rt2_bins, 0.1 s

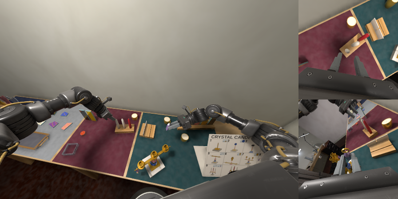R 440 -236 1051, 5 94 -34, 84 -23 -50, 18. L 639 134 1020, 15 -31 -94, -90 -44 0, 38. Base. Camera 131 -21 1618, 71 -18 -68, -25 -97 0

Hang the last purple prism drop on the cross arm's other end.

0 125 126 120 122 119 138 223 128 128 128 128 128 128 168 128 128 128
